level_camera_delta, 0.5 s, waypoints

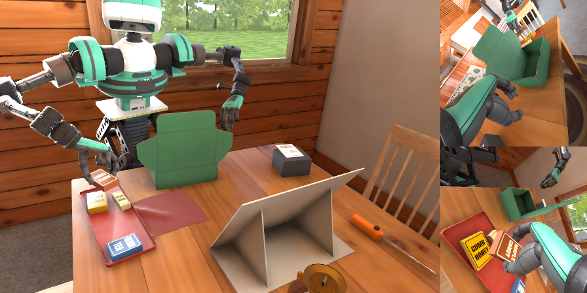R -346 489 776, 22 95 -23, 67 2 74, 52, tips 15 13 124, 24 78 125, 6 80 125, -10 43 56, -22 42 51. L 52 463 1144, 6 97 -24, 50 18 85, 31, tips 15 -24 125, 23 -70 125, 7 -70 125, -10 -40 66, -21 -39 60. Base. Camera 607, 2 44 90, 100 -4 0

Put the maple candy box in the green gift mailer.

R517494627520521518485t501512499i499494499m500494499r500499500l500500500 L500500500500500500501t500500500i500500500m500500500r500500500l500500500 B500500500
